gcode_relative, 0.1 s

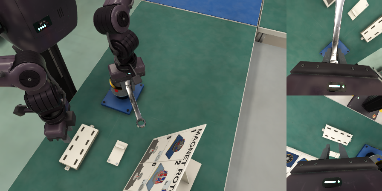R 427 -239 151, 0 0 -100, -66 75 0, 29. L 468 13 154, 0 0 -100, -56 -83 0, 21. Base. Camera 812 -339 812, -35 45 -82, 79 61 -1

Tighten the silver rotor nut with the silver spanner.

T2 G91 G1 X-0.6 Y0.7 Z-2.5 A0.0 B0.0 C0.0 S10.5
